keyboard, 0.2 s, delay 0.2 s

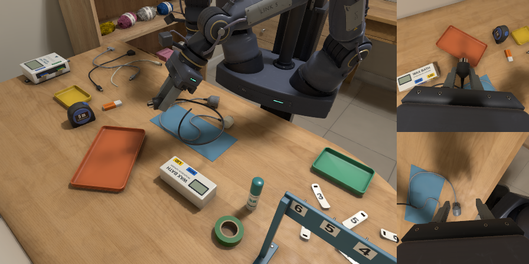R 0 442 805, -2 100 0, 22 0 98, 63. L -82 409 565, -56 81 -20, -34 -1 94, 31. Camera 558, 2 67 74, 100 -2 0

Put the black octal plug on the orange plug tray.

R> a19 r8 w17 L> a40 f16 s4 q3 x31
